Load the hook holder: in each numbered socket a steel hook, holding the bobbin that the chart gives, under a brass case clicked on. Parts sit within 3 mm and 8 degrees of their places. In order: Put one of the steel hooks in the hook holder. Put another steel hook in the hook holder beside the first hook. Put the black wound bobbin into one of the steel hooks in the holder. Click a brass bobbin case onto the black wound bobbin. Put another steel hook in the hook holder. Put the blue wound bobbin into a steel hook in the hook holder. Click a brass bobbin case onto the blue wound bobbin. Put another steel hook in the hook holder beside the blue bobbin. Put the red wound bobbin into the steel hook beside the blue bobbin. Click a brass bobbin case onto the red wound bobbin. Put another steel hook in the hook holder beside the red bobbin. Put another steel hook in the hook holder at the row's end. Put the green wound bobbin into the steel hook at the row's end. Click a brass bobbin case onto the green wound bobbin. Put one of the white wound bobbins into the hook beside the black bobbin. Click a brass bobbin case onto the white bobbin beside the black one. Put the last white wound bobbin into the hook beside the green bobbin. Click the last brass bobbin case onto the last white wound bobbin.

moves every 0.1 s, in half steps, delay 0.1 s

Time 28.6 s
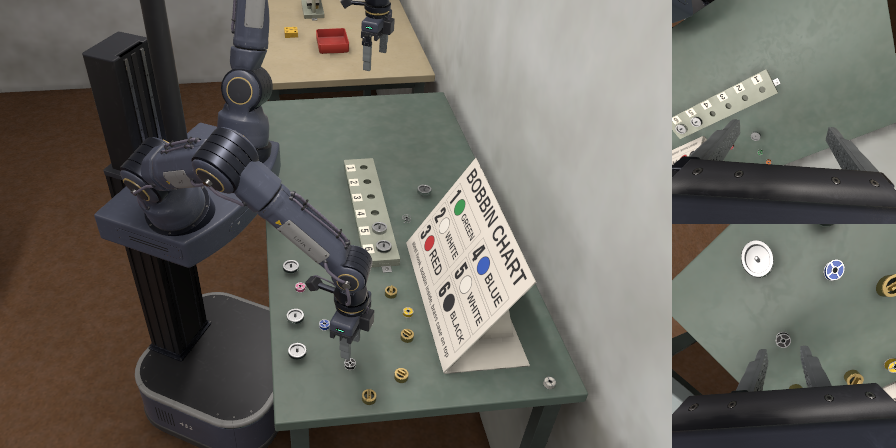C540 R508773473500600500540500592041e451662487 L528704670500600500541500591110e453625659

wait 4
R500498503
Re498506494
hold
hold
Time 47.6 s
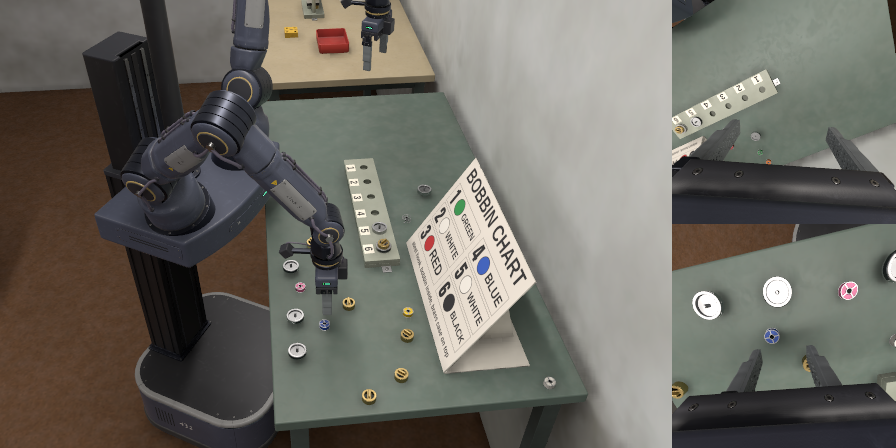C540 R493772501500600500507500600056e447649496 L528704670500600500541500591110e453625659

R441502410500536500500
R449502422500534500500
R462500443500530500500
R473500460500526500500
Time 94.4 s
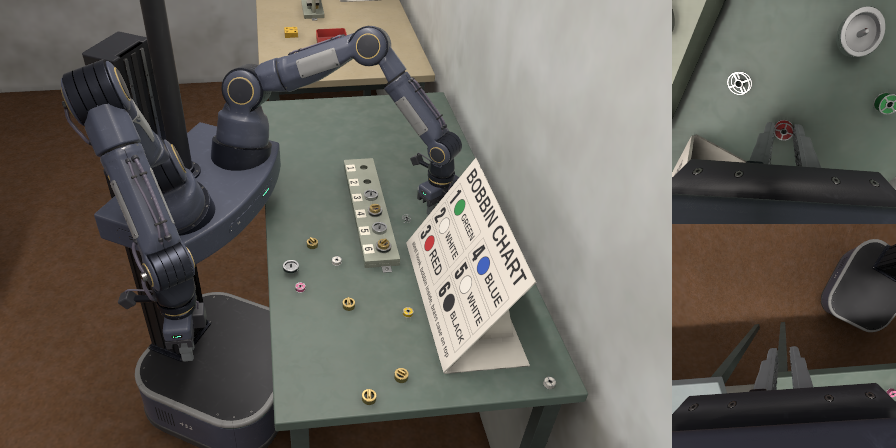C540 R429750451500600500489500599015e400633495 L569783594500600499579500562023e520671629

L466432516501472501500
L442444531500470500500
L420466539500468500500
L405484547500468500500
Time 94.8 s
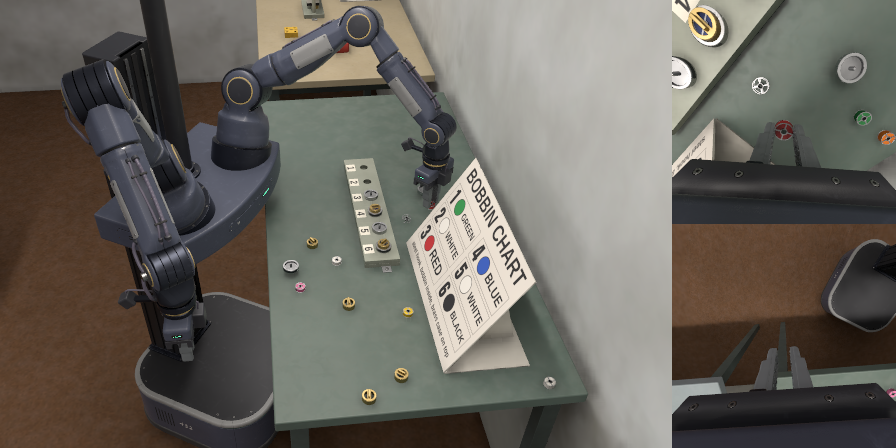C540 R429750451500600500489500599015e400633495 L560771598501600500565500576023e512657633

L404494548501468501500
L404498548500468503500
L405500547499468501500
L411500544500470500500
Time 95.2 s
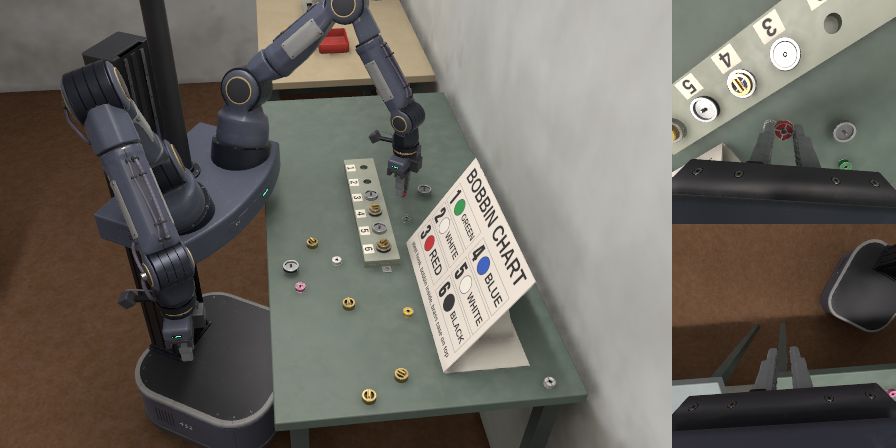C540 R429750451500600500489500599015e400633495 L541770608500600500545500589023e504646636

L421500538500470500500
L443498529500474500500
L459498520500480500500
L480500510501488501500
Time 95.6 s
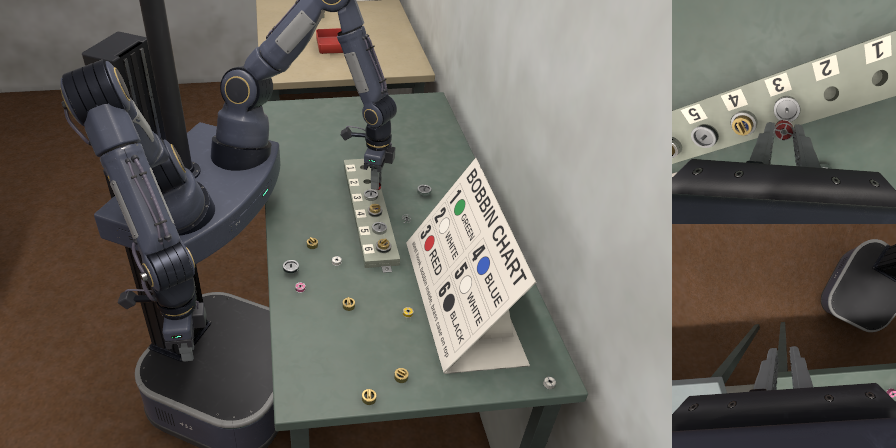C540 R429750451500600500489500599015e400633495 L527770615501600500527500596023e498641636

L491500505
hold
hold
hold
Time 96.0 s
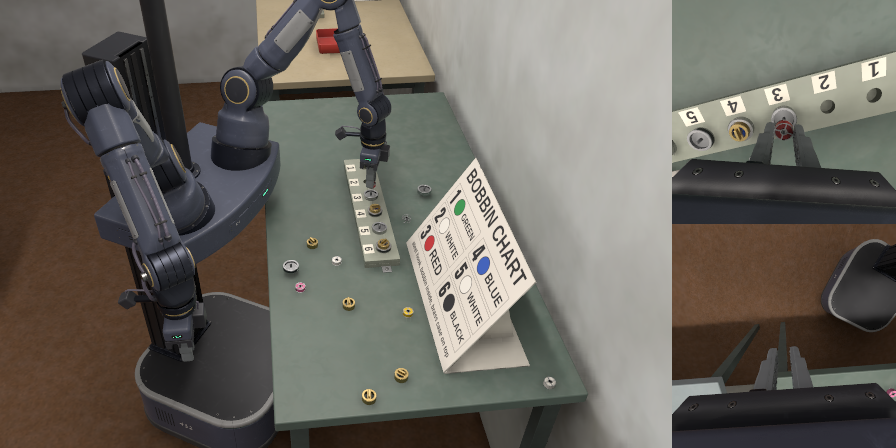C540 R429750451500600500489500599015e400633495 L525770616500600500523500597023e498640636

L499510501
L499522501
L499526501
L499522501
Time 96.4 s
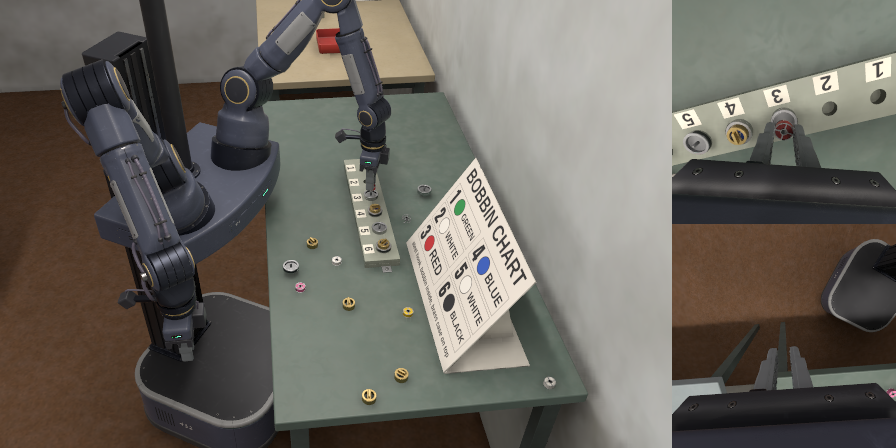C540 R429750451500600500489500599015e400633495 L525773615500600500523500597023e501643635

L497518503
L499516501
L499514501
L499512501
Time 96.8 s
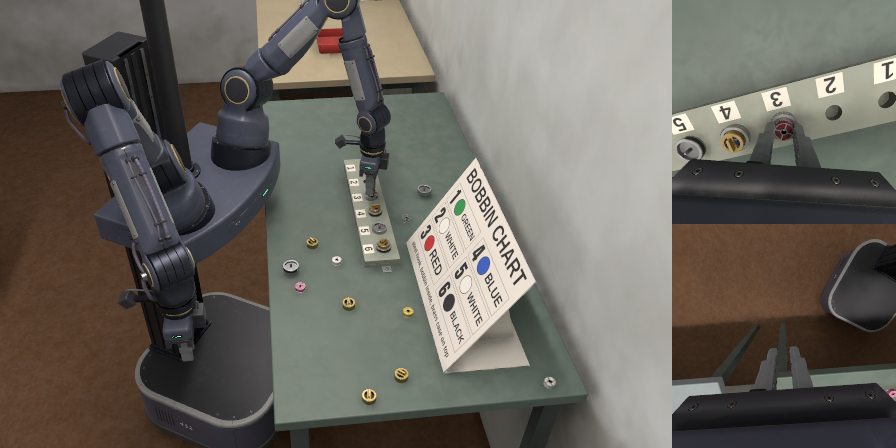C540 R429750451500600500489500599015e400633495 L525777616500600501523500597023e503645633

hold
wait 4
L499500501500500500512
hold
hold
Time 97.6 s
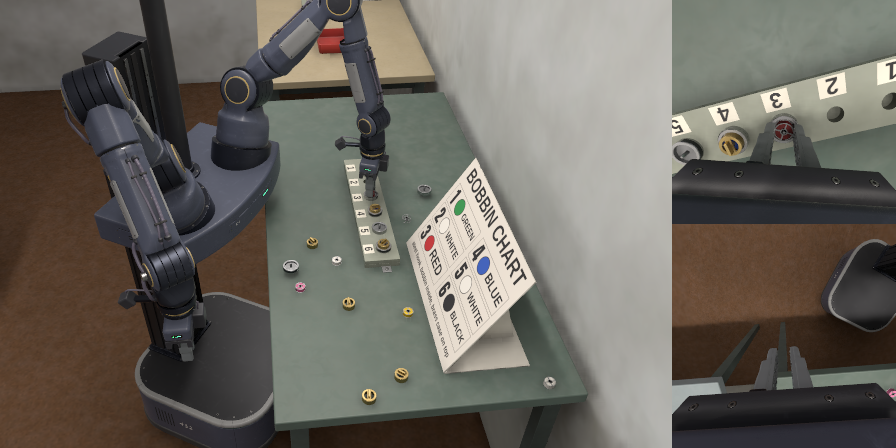C540 R429750451500600500489500599015e400633495 L525778616500600501523499597023e504646632

hold
hold
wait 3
L499478501499508499500
L499458496499518499500
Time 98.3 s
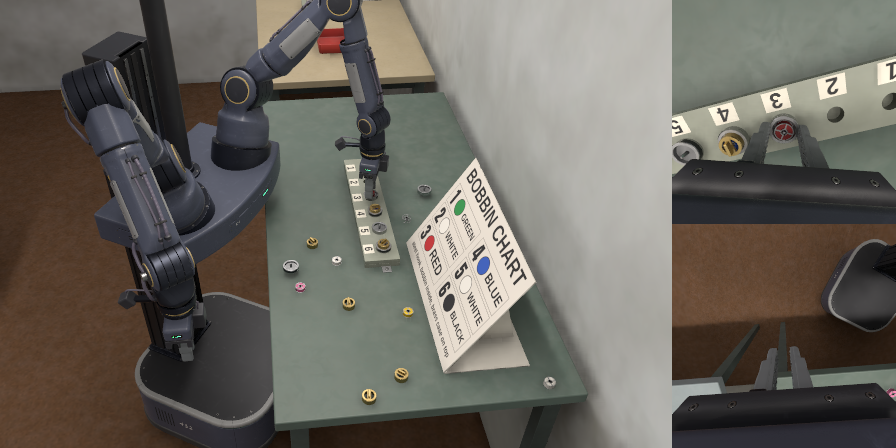C540 R429750451500600500489500599015e400633495 L525778616500600501524499597035e503645633

L493458468500526500500e477480513
L487472434500530500487e490492485
L484488407500534500500e501502456
L480496397500534500500e508508440
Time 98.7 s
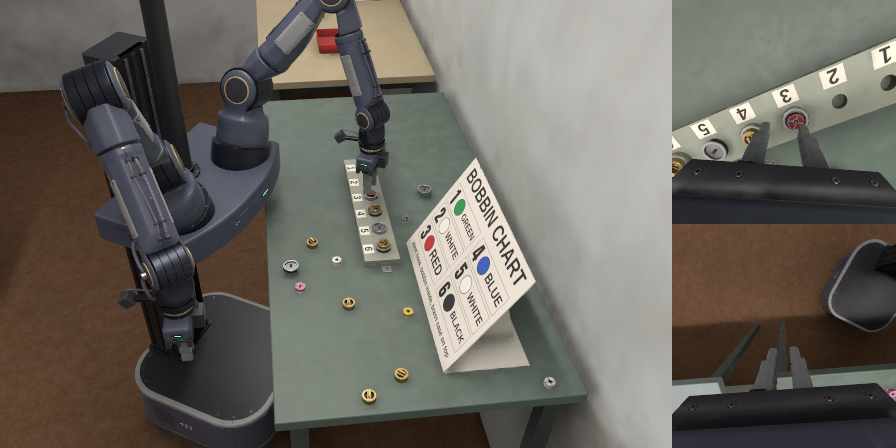C540 R429749451500600500489500599015e400633495 L523771606501600500542500591035e500642631

L481500394500534500500e509514435
L481500394500534500500e508516437
L481502394499534501500e505520437
L481502394499534501500e505522437
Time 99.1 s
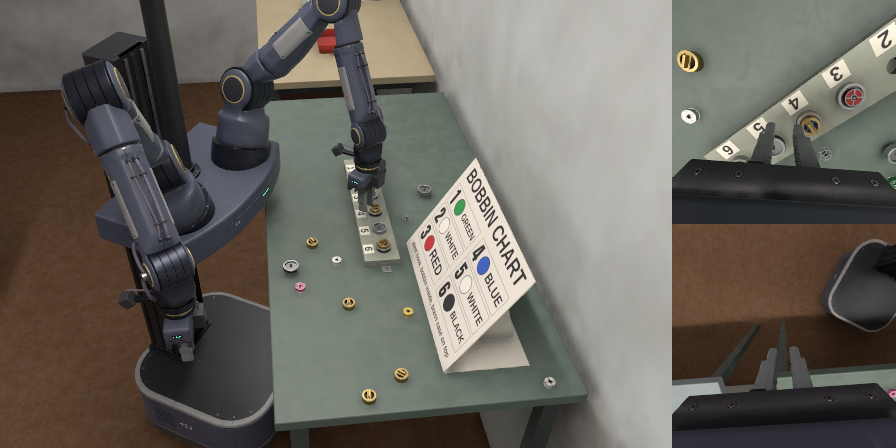C540 R429750451500600500489500599015e400633495 L519771581500600500565500576022e501645618

L479502395500532500500e505524439
L479502393500534500500e505528439
L481502394499534499500
L481500394499534499500
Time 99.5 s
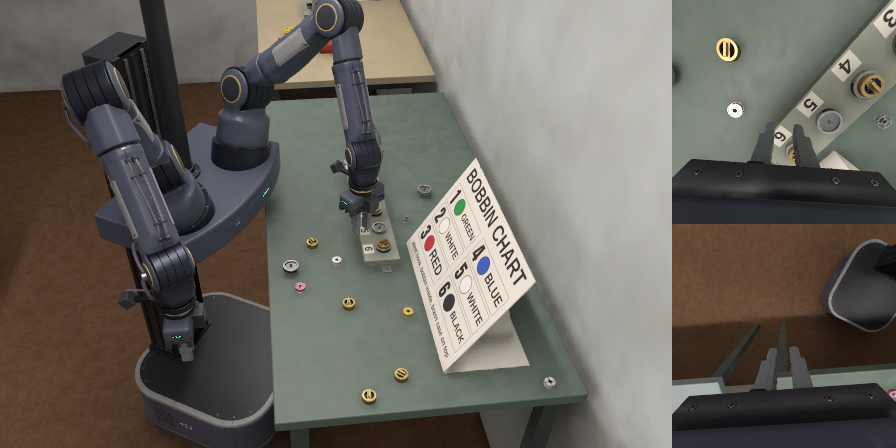C540 R429750451500600500489500599015e399633495 L516772562500600501580500561022e501650605

L481500394500532500500
L482500396499532501500
L481502394499534501500
L480502397499534499500
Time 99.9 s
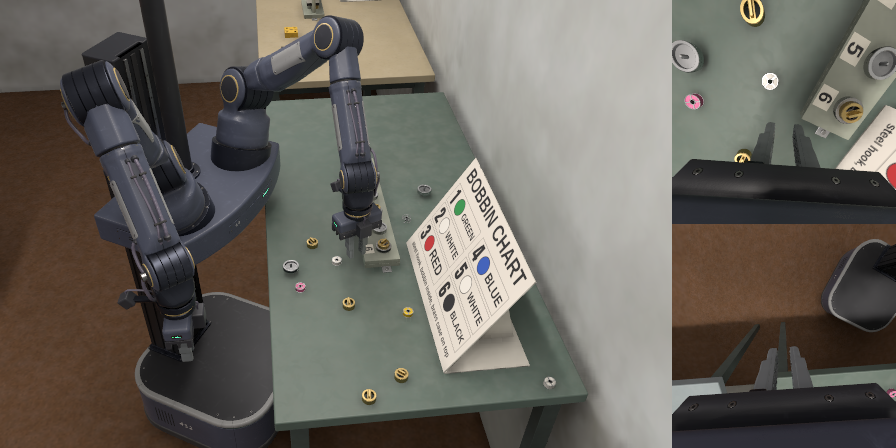C540 R429750451500600500489500599015e399633495 L512772540500600500591500540022e501658592

L481500404499534499500
L484500415499534499500
L488500436499530501500
L491500457500522500500
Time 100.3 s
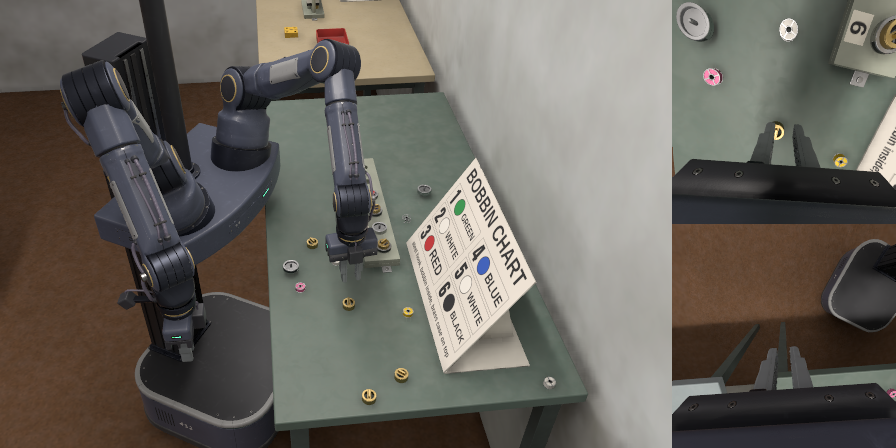C540 R429750451500600500489500599015e399633495 L509772521500600500599500517022e499667582

L497498481499512499500
hold
hold
hold
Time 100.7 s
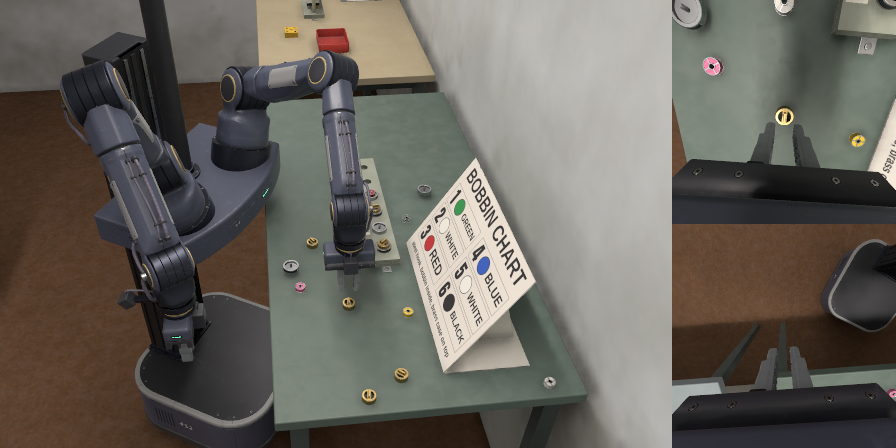C540 R429750451500600500489500599015e399633495 L508772517500600500600500509022e498668580

L500518503
L500538503500502500500
L498548504
L498542504500502500500
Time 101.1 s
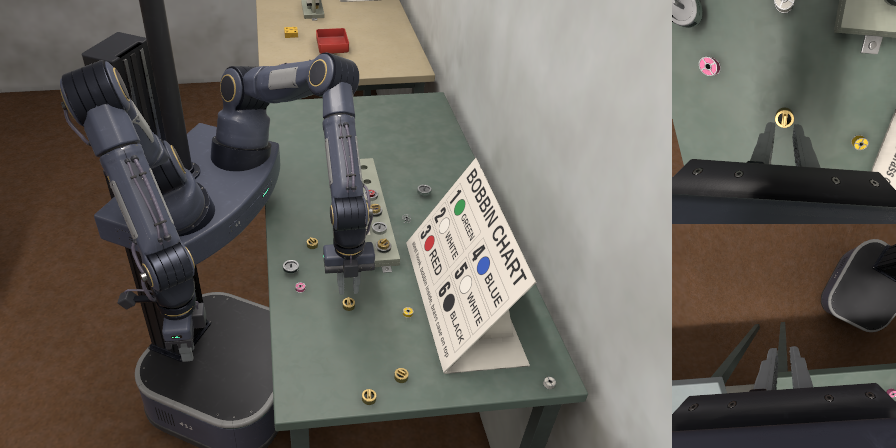C540 R429750451500600500489500599015e399633495 L508777517500600500600500509022e499672578

L500530503
L500518503
hold
hold
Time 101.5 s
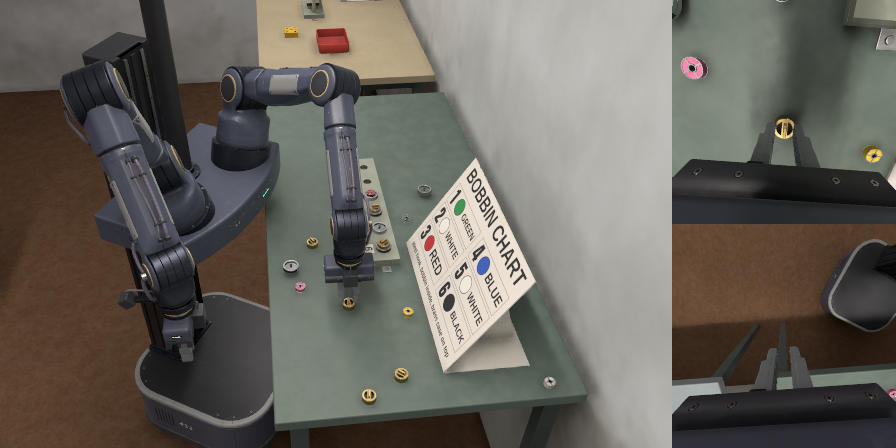C540 R429750451500600500489500599015e399633495 L508783517500600500600500508022e499675577

hold
L499498501499500501478
hold
L500498503500500500500
hold
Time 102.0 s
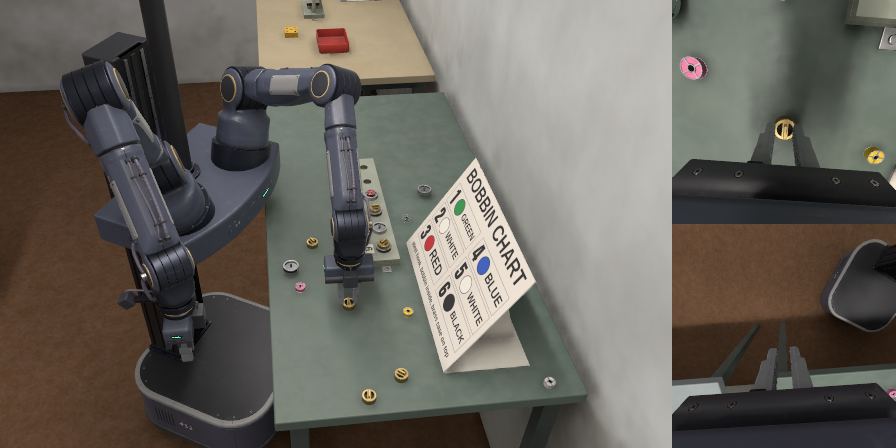C540 R429750451500600500489500599015e399633495 L508783517500600500600500508008e500675577

hold
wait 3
L499476501497500500500
L500452503494500500500
L503430521492500500500
